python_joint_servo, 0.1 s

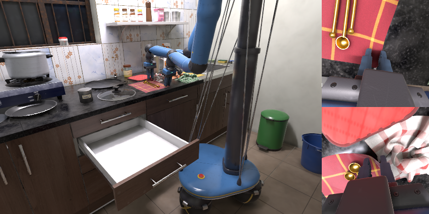R joints 9 18 84 -1 -100 31, 546 -296 835, 4 -3 -100, -65 -76 0, 23. L joints -54 8 92 -5 -84 16, 372 -154 817, 23 -18 -95, -61 -79 1, 18. Torso joints 698. Base. Camera 61 1174 1182, 25 -90 -37, -97 -25 -4
right.servo_j([0.160, 0.308, 1.474, -0.025, -1.738, 0.541])
right.gripper.move(0.023)
left.servo_j([-0.940, 0.141, 1.614, -0.080, -1.464, 0.284])
left.gripper.move(0.018)
torso.move(0.698)
base.move(0.000, 0.000, 0.000)

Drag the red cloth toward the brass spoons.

right.gripper.move(0.000)
